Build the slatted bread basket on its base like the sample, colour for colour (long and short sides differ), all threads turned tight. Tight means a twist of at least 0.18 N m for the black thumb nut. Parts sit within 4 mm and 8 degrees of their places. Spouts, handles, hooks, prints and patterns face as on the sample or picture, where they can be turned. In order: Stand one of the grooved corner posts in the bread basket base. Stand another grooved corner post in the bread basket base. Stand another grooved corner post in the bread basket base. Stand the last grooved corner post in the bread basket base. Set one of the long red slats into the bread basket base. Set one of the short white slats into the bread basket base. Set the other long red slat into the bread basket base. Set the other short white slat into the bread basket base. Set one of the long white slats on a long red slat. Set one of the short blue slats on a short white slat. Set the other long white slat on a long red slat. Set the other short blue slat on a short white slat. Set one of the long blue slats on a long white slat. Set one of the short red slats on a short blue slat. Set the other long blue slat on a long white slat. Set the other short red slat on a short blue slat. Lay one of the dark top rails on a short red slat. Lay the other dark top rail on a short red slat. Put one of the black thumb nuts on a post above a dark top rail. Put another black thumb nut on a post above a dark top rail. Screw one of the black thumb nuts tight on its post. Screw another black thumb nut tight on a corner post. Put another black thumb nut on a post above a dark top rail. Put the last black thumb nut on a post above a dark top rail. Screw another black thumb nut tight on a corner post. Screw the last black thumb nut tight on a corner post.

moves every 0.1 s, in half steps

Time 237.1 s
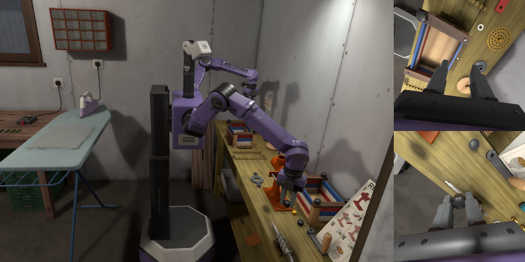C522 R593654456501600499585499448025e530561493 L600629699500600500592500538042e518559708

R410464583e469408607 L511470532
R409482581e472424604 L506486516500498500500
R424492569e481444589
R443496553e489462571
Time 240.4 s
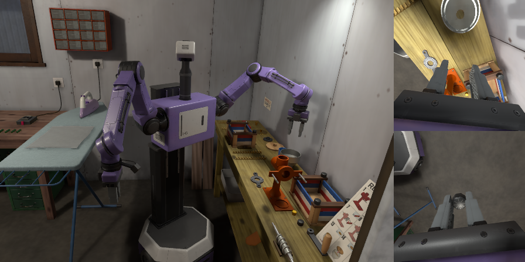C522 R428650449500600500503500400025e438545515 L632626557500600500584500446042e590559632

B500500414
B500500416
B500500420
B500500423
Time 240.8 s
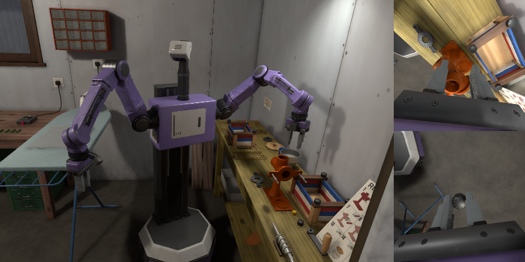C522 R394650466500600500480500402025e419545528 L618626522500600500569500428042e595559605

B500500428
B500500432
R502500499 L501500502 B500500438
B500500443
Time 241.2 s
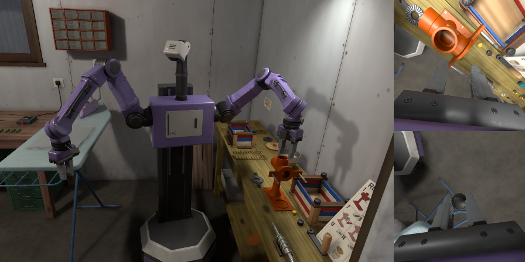C522 R370650485500600500461500408025e406545541 L601626498500600500555500416042e593559583

B500500450
L501500502 B500500456
R502498499 B500500462
L501500502 B500500469
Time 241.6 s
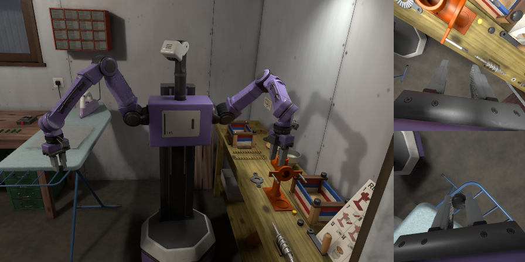C522 R358650498500600500451500413025e399545552 L589626486500600500545500411042e590559569

L501500502 B500500476
R503500500500498500500 B500500483
R504500499 L504500502 B500500490
hold
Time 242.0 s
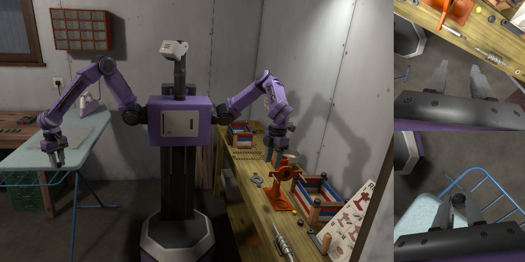C522 R353650504500600500447500415025e396545556 L582626480500600500540500408042e589559563

R502498499
hold
hold
hold
L503502497500492500506
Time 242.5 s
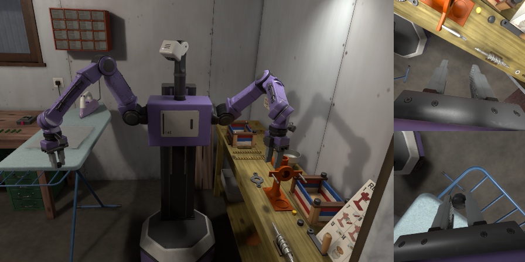C522 R353650504500600500448500415025e396545556 L583626480500600500540500408042e589559563

L507506496498484501500
L514514491498472501500
L517518489500462503500
L520522486498454504500
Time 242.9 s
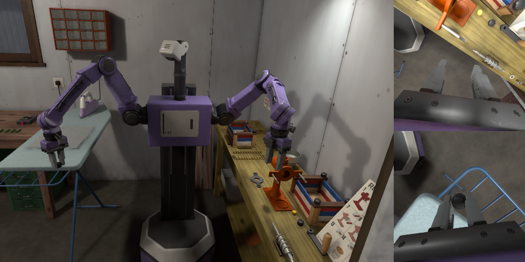C522 R353650504500600500448500415025e396545556 L585628479499600499551500414048e588559562

L521524485498450504500
L523524484497448503500
L524524485497448503500
L524524485497448503500
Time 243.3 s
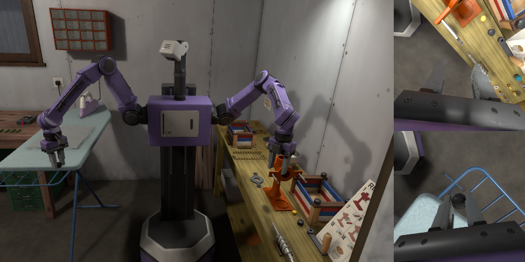C522 R353650504500600500448500415025e396545556 L588631477498600498572500431048e587559560

L523524484496448501500
L523522484496448501500
L524524485496448501500
L524524485497446503500e494506484
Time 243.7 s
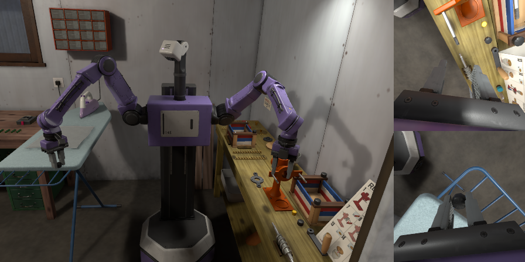C522 R353650504500600500448500415025e396545556 L592635474498600495589500454048e585559558

L526524484497446503500e494506484
L526524484496446501500e493506482
L526524484497448500500
L523524484497448500500
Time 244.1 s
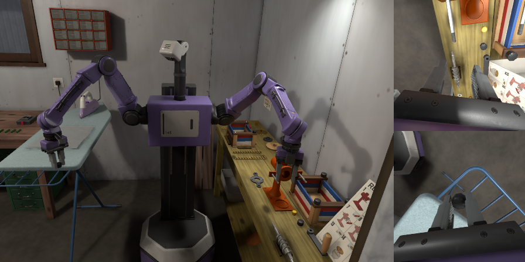C522 R353650504500600500448500415025e396545556 L595639472498600493598500479048e584560555

L526522484497448500500
L526524484494448499500
L526524484494448499500
L524524485494448499500
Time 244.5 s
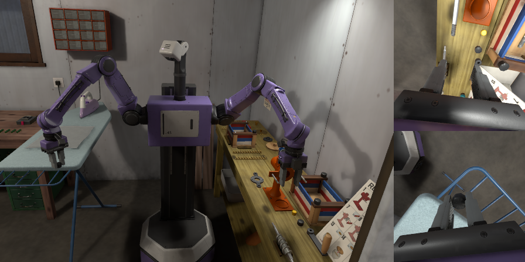C522 R353650504500600500448500415025e396545556 L599643469501600491599500511048e581560551

L523526486496448498500
L521526488496448498500
L522528489496448498500
L522526489496448498500
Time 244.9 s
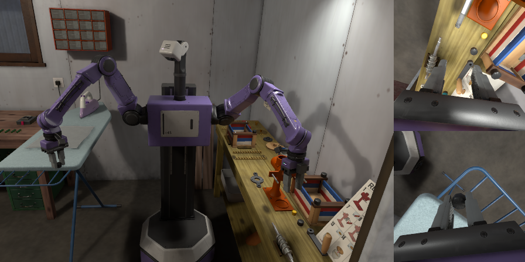C522 R353650504500600500448500415025e396545556 L603647467504599489592500539048e578561547

L524526491496446498500
L521528490497446497500
L519528492497446497500
L518530493497448497500
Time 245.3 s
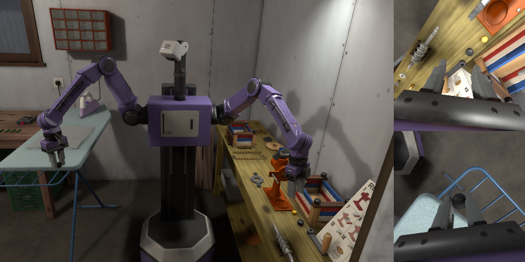C522 R353650504500600500448500415025e396545556 L606652465509599490577500564048e575563543

L518530493497448497500
L517530496497448497500
L517530496497448497500
L517530496497448497500
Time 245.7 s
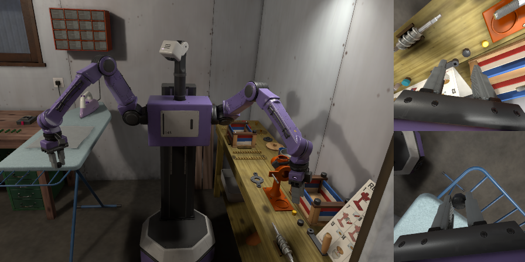C522 R353650504500600500448500415025e396545556 L609656464513599492555500583048e571566538

L516532497497448497500
L516532500499448496500
L514532498499448496500
L513532500499448496500
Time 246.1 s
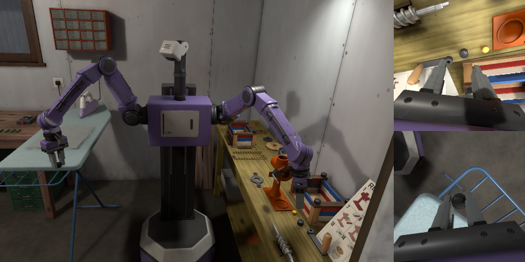C522 R353650504500600500448500415025e396545556 L612661464517598495529500596048e568569534

L511534501499448496500
L513534503499448496500
L511534504499448496500
L511534504499448496500
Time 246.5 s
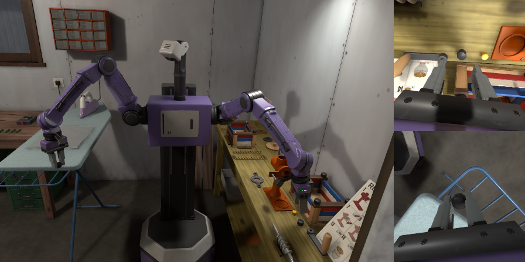C522 R353650504500600500448500415025e396545556 L613666464519598499505500600048e566574529

L508532504499452496500
L505526503500460497500
L505520503500470497500
L501512502
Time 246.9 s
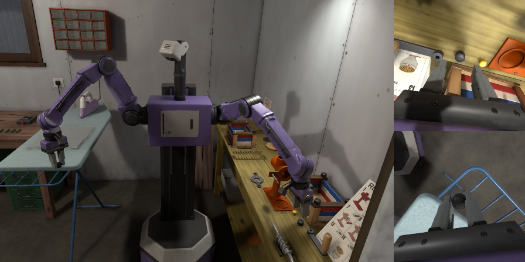C522 R353650504500600500448500415025e396545556 L615671465521598505477500597048e564579526

L501506502
L501502502500496500500
hold
hold
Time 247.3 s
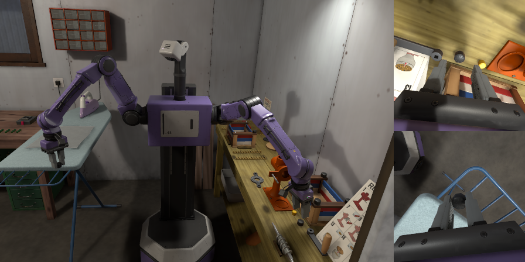C522 R353650504500600500448500415025e396545556 L615672465521598506473500596048e564580525

L500500500
L501508502500504500490
L504524502500508500500
L508544504500512500500
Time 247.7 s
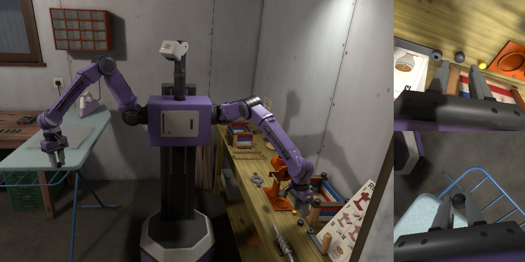C522 R353650504500600500448500415025e396545556 L615673465521598505475500597038e564581525

L514562504500514500500
L514566504500514500500
L513558503
L510542502
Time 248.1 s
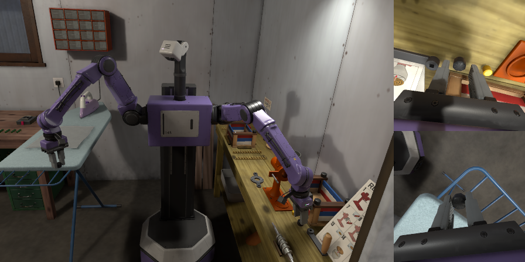C522 R353650504500600500448500415025e396545556 L617683466521598504482500598038e567586524

L506526501
L504516502
hold
hold
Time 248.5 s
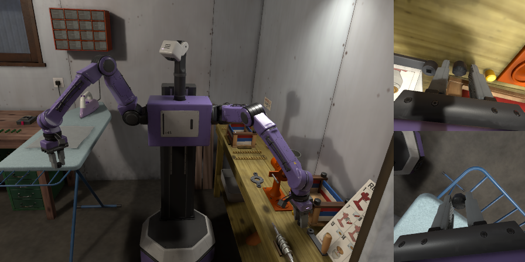C522 R353650504500600500448500415025e396545556 L618686466521598504482500598038e567588523

hold
L500500500500500500462
hold
hold
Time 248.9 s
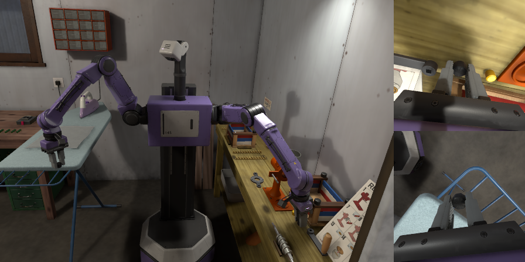C522 R353650504500600500448500415025e396545556 L618686466521598504482500598025e567588523

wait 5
L497500500
hold
hold
L500500500
hold
hold
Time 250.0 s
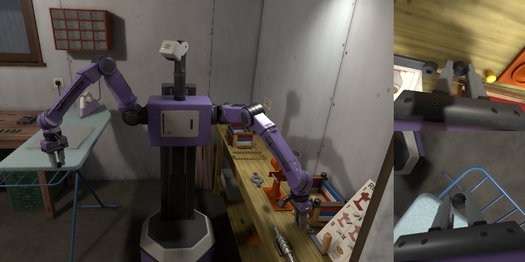C522 R353650504500600500448500415025e396545556 L618686466521598504482500598025e567588523

L500482500e505486506
L500460500
L500424500
L500396500500504500500
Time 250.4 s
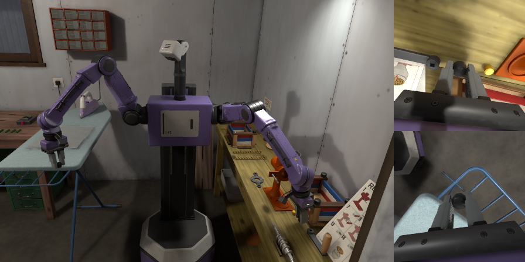C522 R353650504500600500448500415025e396545556 L618682466521598504482500598025e568585525

L498374501500508500500
L491366502500512500500
L467372504500516500500
L438388507500518500500
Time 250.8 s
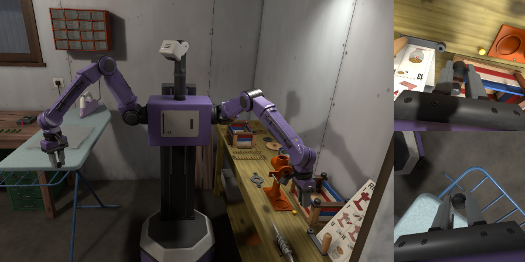C522 R353650504500600500448500415025e396545556 L615659466522598502489501599025e565573530

L405418511502518499500
L381450514503518500500
L365474516503516500500
L359490516501516502500
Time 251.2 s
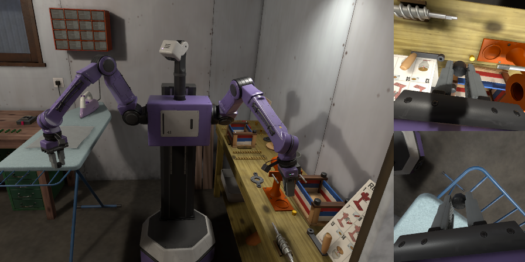C522 R353650504500600500448500415025e396545556 L597651468522597500499500600025e555561536

L355496517501514502500
L355498517500514500500
L355498517500516500500
L355498517500516500500e430478532
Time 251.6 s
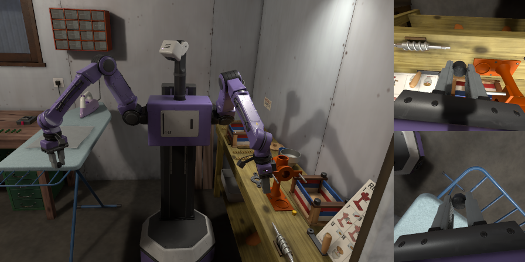C522 R353650504500600500448500415025e396545556 L575650470523597498507500600025e541556541

L361498517501514502500e440482532
L372498516501514502500e462484529
L394498513e475486523
L420498510501508502500e490490516
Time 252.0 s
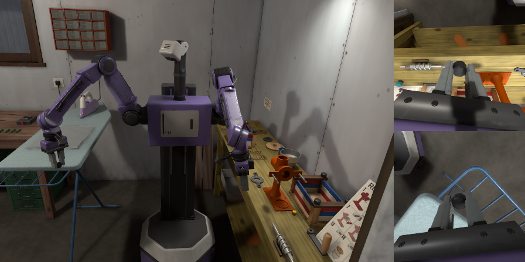C522 R353650504500600500448500415025e396545556 L555649473522597497514500599025e533553546

L450500505e498494510
L476500502e501496504
hold
hold
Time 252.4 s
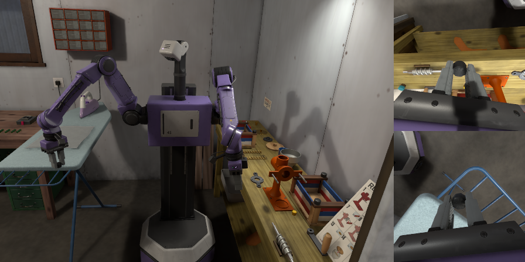C522 R353650504500600500448500415025e396545556 L551649473522598497516500599025e533552547

hold
hold
B495500500
B487500500
B477500500
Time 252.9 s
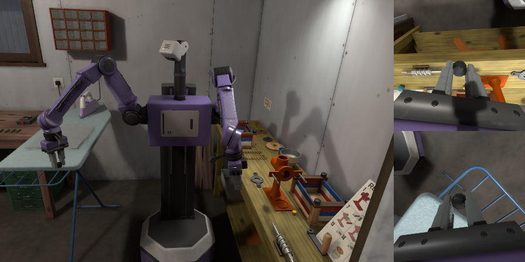C522 R353650505500600501448500415025e396545558 L551650475522598497516499599025e533552549

B468500500
B459500500
B451500500
B444500500
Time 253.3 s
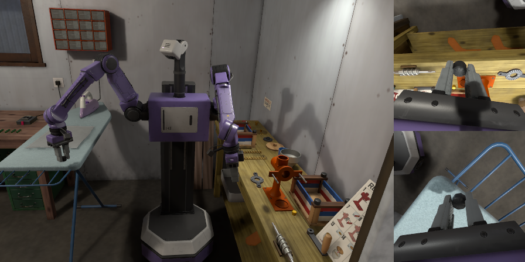C522 R351650521500600500448500415025e395545574 L549650491522598497515500599025e531552564

B438500500
B433500500
B430500500
B427500500
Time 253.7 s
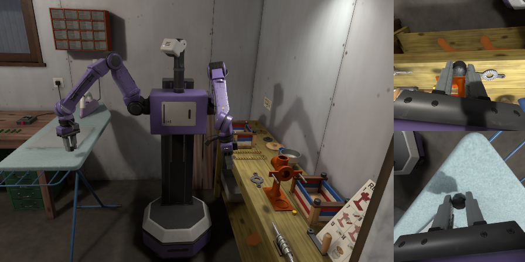C522 R349650548500600500448500415025e392545600 L546649518522598497516500599025e529552591

B426500500
B426500500
B428500500
B431500501
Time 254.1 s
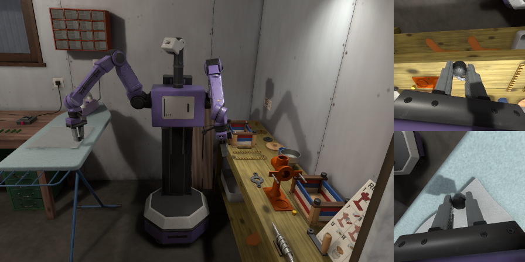C522 R346650579500600500448500415025e389545630 L544649548522598497516500599025e526552621

B435500501
B440500500
B446500500
B454500500
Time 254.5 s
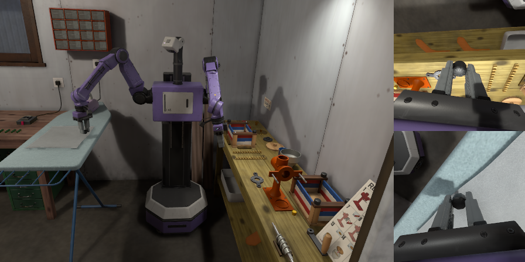C522 R344650604500600500448500415025e387545655 L541649573522598497515500599025e524552646

B462500500
B471500500
B481500500
B491500500
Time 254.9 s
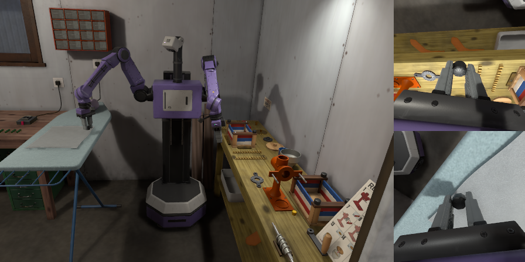C522 R342650616500600500448500415025e386545668 L540649586522598496515500599025e522552659

B498500503
B500500510
B500500521
R503498500 B500500531
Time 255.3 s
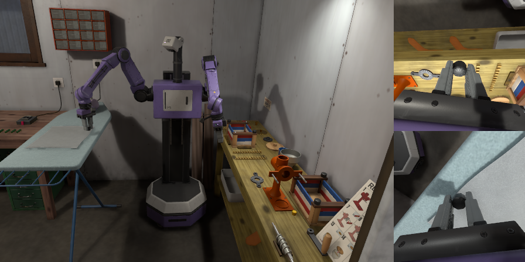C522 R345650613500600500450500413025e387545667 L543650588522598498513500599025e524552661

L503498503 B500500540
L504500502 B500500548
R503500497 B500500557
B500500564
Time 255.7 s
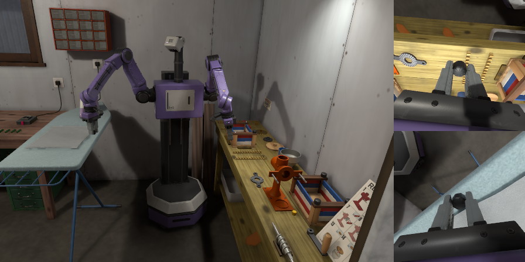C522 R359650597500600500462500408025e394545656 L559649599522598500500500600025e530552668

B500500570
B500500575
R502500499 L501500502 B500500580
R502500499 L501500502 B500500584
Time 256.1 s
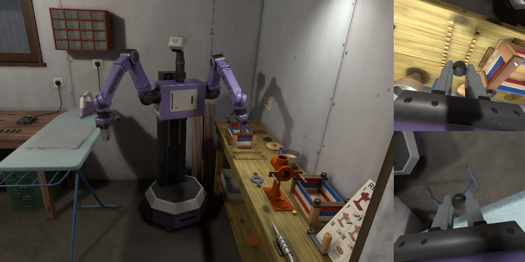C522 R386650577500600500482500402025e407545641 L581649620521598505479500598025e538552682

B500500586
B500500587
B500500586
B500500585
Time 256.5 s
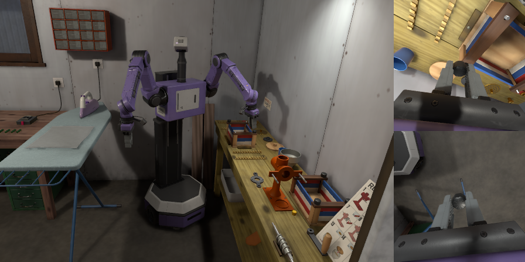C522 R422650560500600500506500400025e427545628 L601649650519598510456500590025e544552699

B500500582
B500500579
B500500574
B500500568
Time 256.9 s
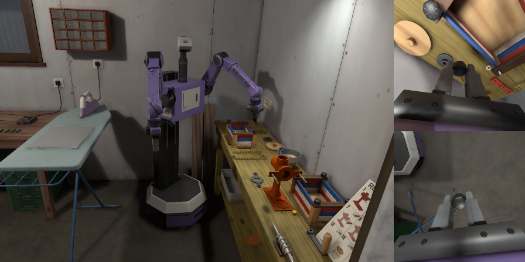C522 R458650553500600500529500404025e447545620 L612649681517598514436500577025e545552716

B500500561
B500500553
R497500500 L499498498 B500500545
B500500536
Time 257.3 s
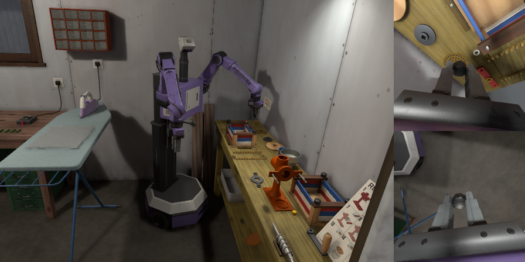C522 R483650553500600500543500410025e462545618 L615649704514598516425500566025e543552728

B500500527
R497500500 L499500498 B500500517
R494500499 L499500496
hold
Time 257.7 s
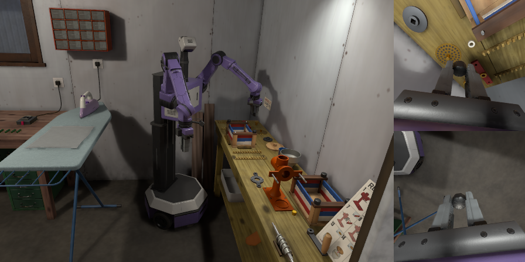C522 R492650554500600500548500413025e467545617 L615649712513598517422500562025e542552732

R497500500
hold
hold
hold
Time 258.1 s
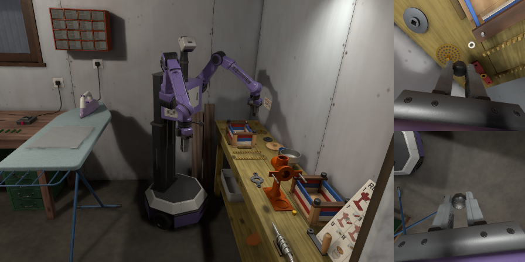C522 R491650554500600500548500412025e467545617 L615649711513598517422500562025e543552732

L485502494e495494507
L467504489e489488512
L442508481e479482512
L428510477e473480515
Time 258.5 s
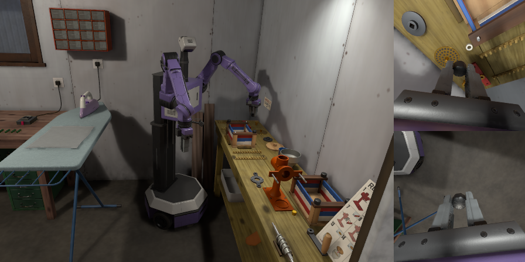C522 R491650554500600500548500412025e467545617 L611650709514598517422500562025e541551733

L428510477e473482512
L441510479e480486514
L463506487
L481504493
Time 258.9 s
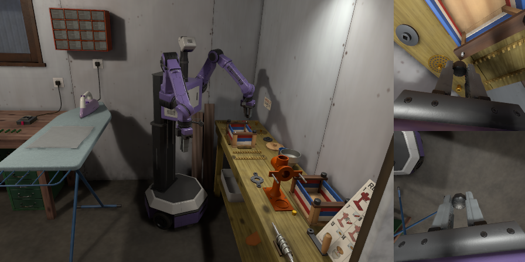C522 R491650554500600500548500412025e467545617 L601652706514598517422500562025e538548734

hold
hold
hold
L500512503
L500526503
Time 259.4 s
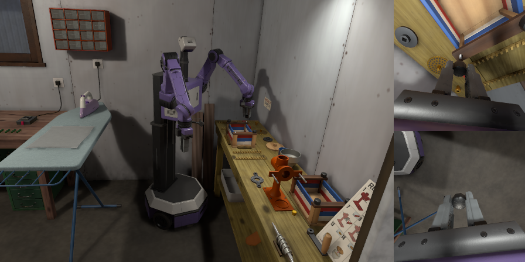C522 R491650554500600500548500412025e467545617 L600652706513598517422500562025e537548735

L500534503
L501532502
L501528502
L500524500
